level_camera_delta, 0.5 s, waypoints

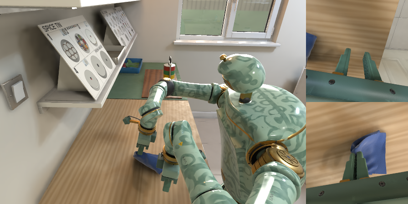R -43 574 632, -20 98 9, 8 -7 99, 3. L 57 545 446, -10 99 3, -18 1 -98, 28. Base. Camera 676, 1 47 88, 100 -2 0

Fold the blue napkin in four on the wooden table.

R512458520497499518499 L493496488500500500503 B500500500
